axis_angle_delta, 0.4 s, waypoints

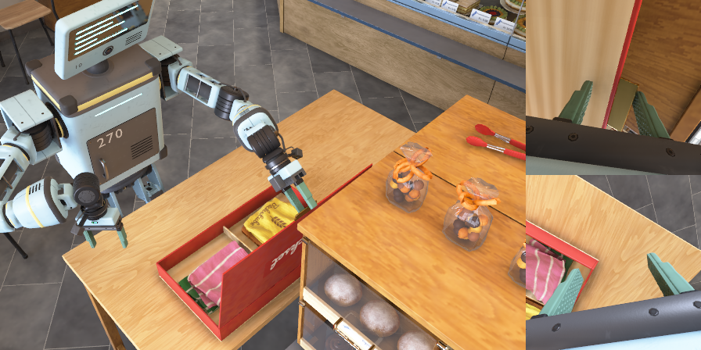R 387 -259 250, 13 -1 -99, -74 -67 -9, 88. L 786 153 412, 79 0 -62, 62 0 79, 55. Base. Camera 1409 -554 1433, -54 48 -69, 68 73 -2

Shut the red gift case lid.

right position: 0.0 0.0 0.0
left position: -1.6 -0.1 0.4; rotation: -0.06 1.00 0.00 2.3; gripper: 4.5
base: 0.0 0.0 0.0
